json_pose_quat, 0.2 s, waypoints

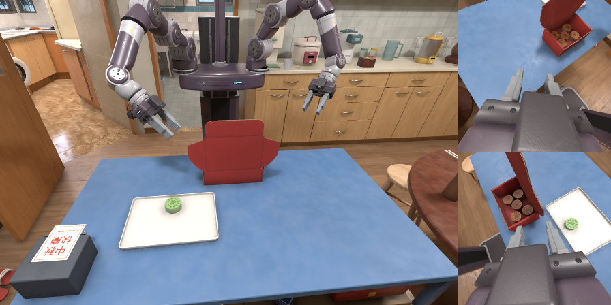R 587 -205 208, 24 67 -70, 94 -34 -1, 46. L 449 330 209, 53 -52 -67, -71 -71 -2, 46. Base. Camera 1270 -94 566, -83 9 -55, 10 99 1
{"right": {"position": [0.587, -0.205, 0.208], "rotation": [0.223, -0.758, -0.527, -0.314], "gripper": 0.046}, "left": {"position": [0.449, 0.330, 0.209], "rotation": [0.150, 0.842, -0.353, 0.379], "gripper": 0.046}, "base": [0.000, 0.000, 0.000]}

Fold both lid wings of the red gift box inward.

{"right": {"position": [0.590, -0.202, 0.206]}, "left": {"position": [0.474, 0.307, 0.207], "rotation": [0.160, 0.832, -0.381, 0.370]}}
